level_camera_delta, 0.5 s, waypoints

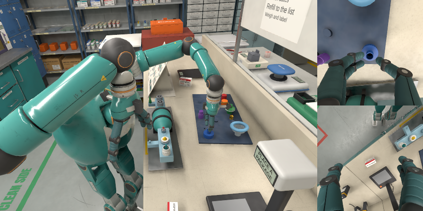R -92 368 408, 0 100 0, 51 0 86, 126, tips 0 -75 146, 12 74 147, -12 74 147. L 221 621 760, -1 100 1, -12 1 -99, 26, tips 0 22 145, 12 -21 146, -12 -21 146. Base. Camera 694, -2 54 84, 100 5 0

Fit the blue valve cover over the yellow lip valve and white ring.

R500500500 L500523499500500500474t500492500i500510500m500508500
